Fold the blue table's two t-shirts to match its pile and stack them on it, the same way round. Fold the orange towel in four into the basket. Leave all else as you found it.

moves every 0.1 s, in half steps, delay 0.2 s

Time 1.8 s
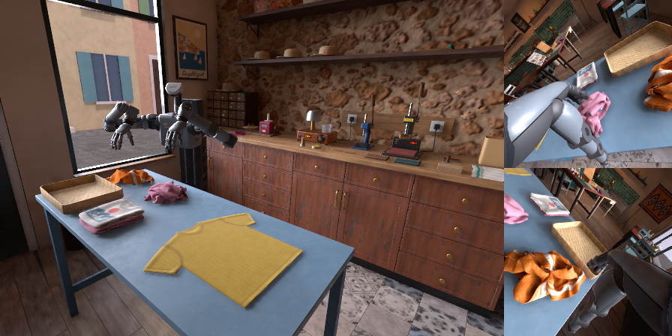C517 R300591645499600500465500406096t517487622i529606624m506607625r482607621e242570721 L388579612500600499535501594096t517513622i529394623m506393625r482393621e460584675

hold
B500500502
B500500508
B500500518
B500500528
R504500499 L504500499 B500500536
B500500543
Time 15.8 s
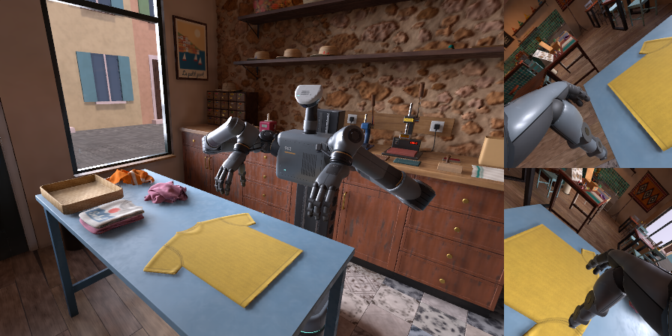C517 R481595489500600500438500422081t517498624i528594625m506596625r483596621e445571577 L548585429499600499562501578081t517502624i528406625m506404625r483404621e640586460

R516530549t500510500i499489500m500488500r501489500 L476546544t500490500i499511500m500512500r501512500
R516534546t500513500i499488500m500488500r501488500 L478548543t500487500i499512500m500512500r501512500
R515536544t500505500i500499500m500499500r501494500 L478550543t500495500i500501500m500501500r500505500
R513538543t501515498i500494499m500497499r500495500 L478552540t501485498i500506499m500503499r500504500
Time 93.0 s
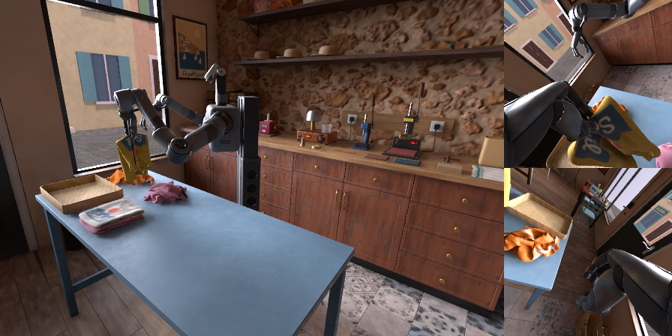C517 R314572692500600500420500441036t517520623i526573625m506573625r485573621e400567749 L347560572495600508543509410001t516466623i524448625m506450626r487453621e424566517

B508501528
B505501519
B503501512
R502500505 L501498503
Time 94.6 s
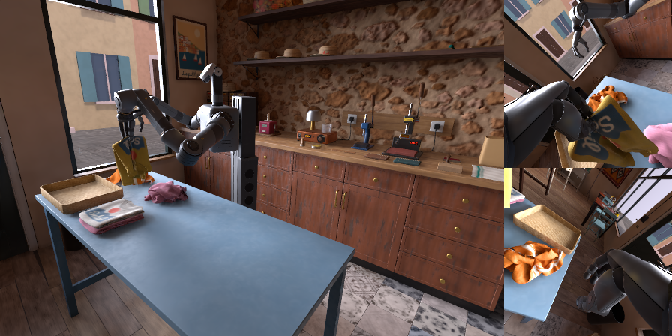C517 R306572677500600500426500433036t517520623i526573625m506573625r485573621e386567741 L350560560495600507552509415001t516466623i524448625m506449626r487453621e432566513

hold
hold
hold
hold
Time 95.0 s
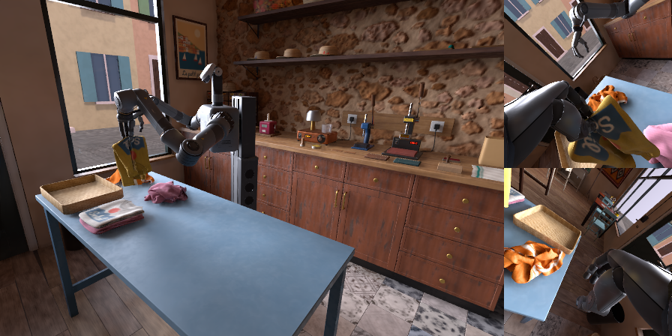C517 R306572677500600500426500433036t517520623i526573625m506573625r485573621e386567741 L350560560495600507552509415001t516466623i524448625m506449626r487453621e432566513

hold
hold
hold
hold
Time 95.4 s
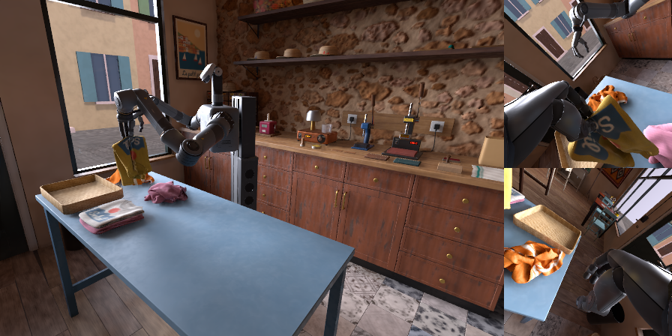C517 R306572677500600500426500433036t517520623i526573625m506573625r485573621e386567741 L350560560495600507552509415001t516466623i524448625m506449626r487453621e432566513

hold
hold
hold
hold
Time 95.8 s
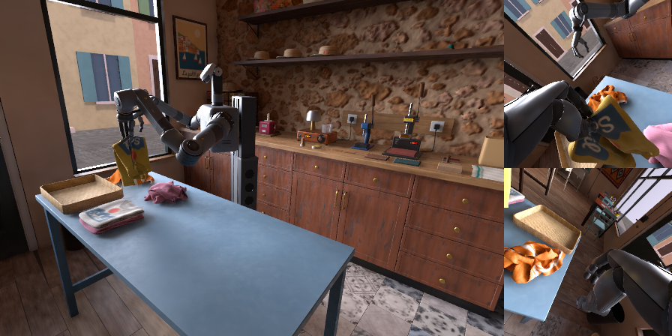C517 R306572677500600500426500433036t517520623i526573625m506573625r485573621e386567741 L350560560495600507552509415001t516466623i524448625m506449626r487453621e432566513

hold
hold
hold
hold
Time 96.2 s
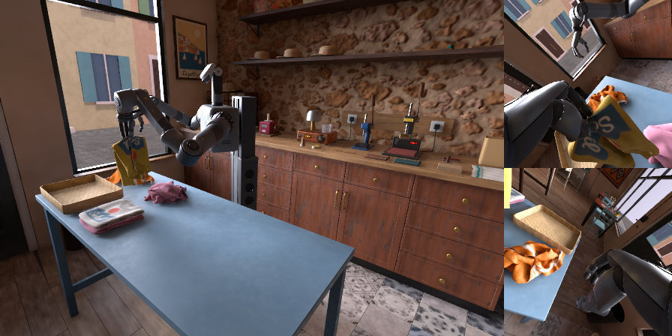C517 R306572677500600500426500433036t517520623i526573625m506573625r485573621e386567741 L350560560495600507552509415001t516466623i524448625m506449626r487453621e432566513

hold
L503500497500494500500
L505500493499486497500
L509500489497478497500
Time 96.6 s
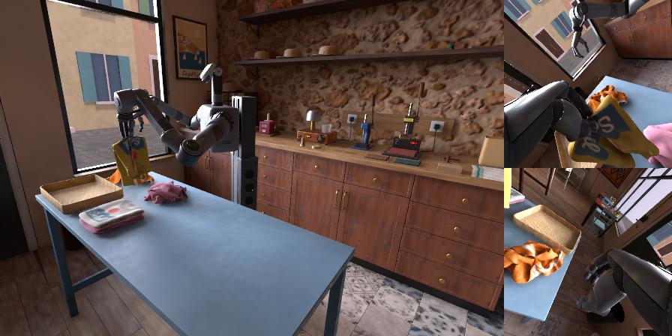C517 R306572677500600500426500433036t517520623i526573625m506573625r485573621e386567741 L350560560495600507553509416001t515466623i524448625m506449626r487453621e433566513

L512498486497472497500
L512500486498470495500
L510500485498470495500
L510502485496470494500
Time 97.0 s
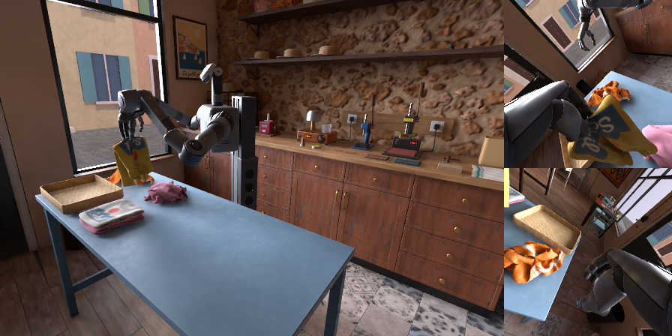C517 R306572677500600500426500433036t517520623i526573625m506573625r485573621e386567741 L352560557496600505567506426001t515466623i524448625m506449626r487453621e438565511

L510502485496470494500
L509502484497470497500
L509502484497470497500
L509502484496470494500t507466485
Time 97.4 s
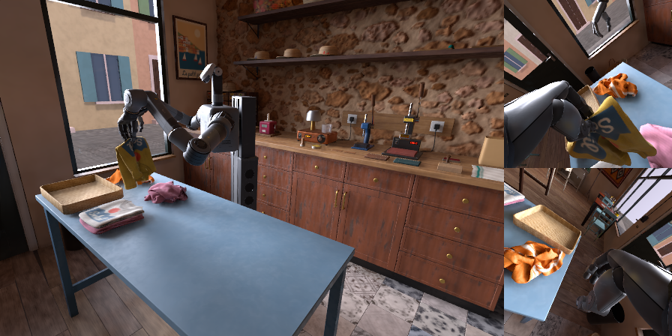C517 R306572677500600500426500433036t517520623i526573625m506573625r485573621e386567741 L355560553500600502584502445001t514466623i524448625m506449626r487453621e443563509

L509502484496470494500
L509502484498470495500
L509504484498470495500t507466484m500514493
L509504484495470496500
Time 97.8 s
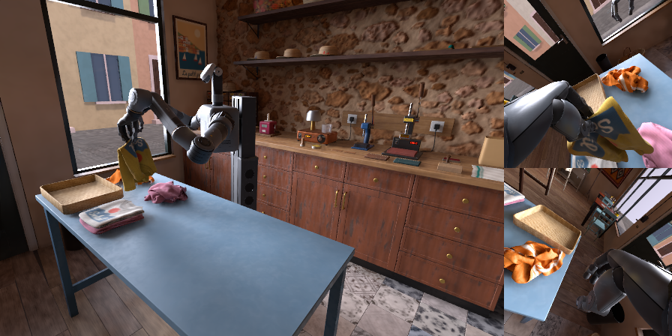C517 R306572677500600500426500433036t517520623i526573625m506573625r485573621e386567741 L357561550503600501594497466001t514466623i524449625m506449626r487453621e446561508

L509504484495472496500
L507504483498472495500
L507504483499470493500
L505504483501470492500
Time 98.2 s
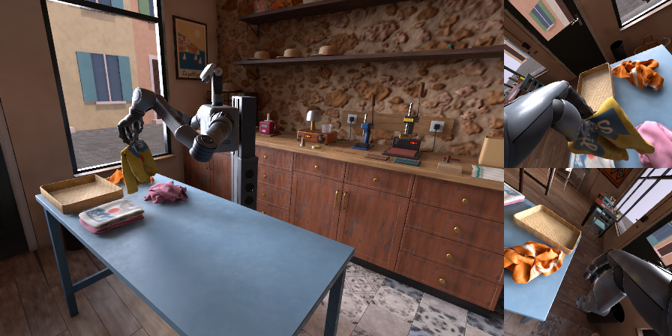C517 R306572677500600500426500433036t517520623i526573625m506573625r485573621e386567741 L358562546506600499599494485000t513466623i524449625m506449626r487453621e449559507

L505504483504472491500
L506504481504472491500
L506506481504472491500
L506506481504472491500
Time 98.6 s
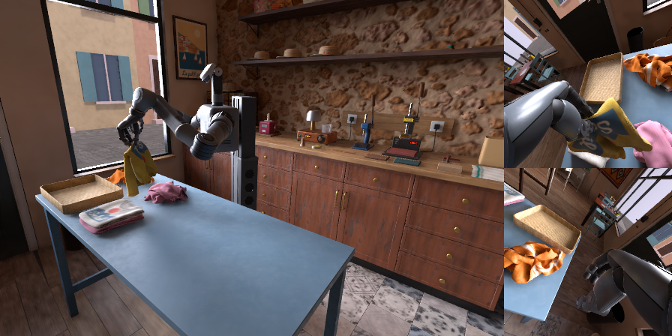C517 R306572677500600500426500433036t517520623i526573625m506573625r485573621e386567741 L360563542513599504599486510000t512466623i524449625m506449626r487453621e449557506

L504508480504472489500
L504508480504472489500e499480497
L504508480504472491500e509468495
L504508480504470491500e506474496
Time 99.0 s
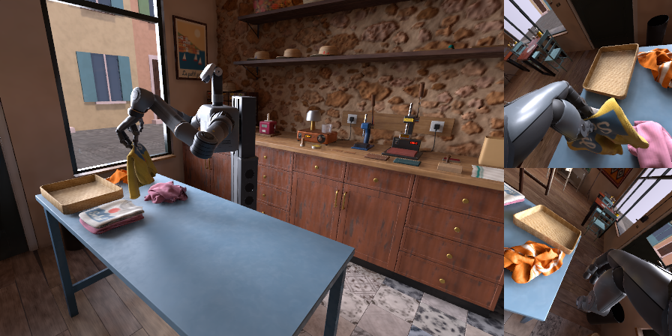C517 R306572677500600500426500433036t517520623i526573625m506573625r485573621e386567741 L361565538519597511593478530000t512465623i524450625m506449626r487453621e449555506

L506510481504472491500e508476497
L504510480504472491500e508472497
L504510478504472489500e498480499
L504510480504472489500e498492499
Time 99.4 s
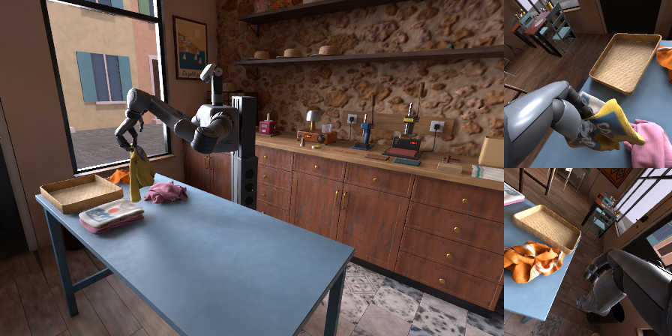C517 R306572677500600500426500433036t517520623i526573625m506573625r485573621e386567741 L362567534523596518584472546000t511465623i524450625m506448626r487453621e451548505

L502512479504472491500e498484499
L502512479504472491500e498478499
L504510480504472491500e496486500
L502508484503478493500e496490500
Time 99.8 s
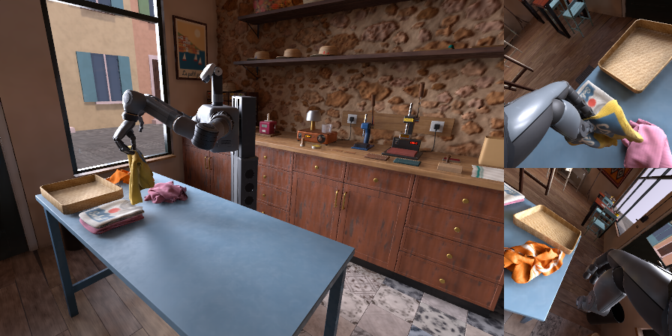C517 R306572677500600500426500433036t517520623i526573625m506573625r485573621e386567741 L363569530525593527569463562000t511465623i524450625m506448626r487453621e450545505

L503508488502484494500e498490499
L501504492e501492498
hold
L500498500500500500500
